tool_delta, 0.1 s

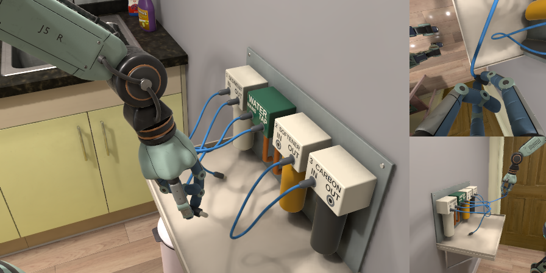R -40 495 499, 25 97 -3, 91 -24 -33, 22, tips 0 29 102, 12 8 149, -13 6 149. Camera 1564, -1 58 82, 100 2 0

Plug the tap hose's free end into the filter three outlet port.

R499523496498504482485t500500499i484497493m516499493
